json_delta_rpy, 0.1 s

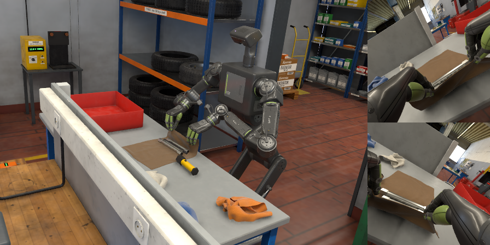R 439 -79 926, 25 17 -95, 97 -1 26, 0, tips 14 41 126, 20 51 126, 4 50 126, -13 47 122, -27 49 109. L 424 78 916, 25 -18 -95, -97 0 -25, 0, tips 14 -42 126, 21 -53 126, 4 -50 126, -13 -47 122, -28 -49 109. Base. Camera 1420 1486 1670, -52 -78 -36, -84 53 8

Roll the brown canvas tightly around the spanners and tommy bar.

{"right": {"position": {"x": 5.3, "y": 0.6, "z": 1.4}, "rotation": {"roll": -0.3, "pitch": 3.0, "yaw": 0.0}}, "left": {"position": {"x": 3.9, "y": 0.4, "z": 1.8}, "rotation": {"roll": 0.0, "pitch": 2.8, "yaw": 0.0}}}
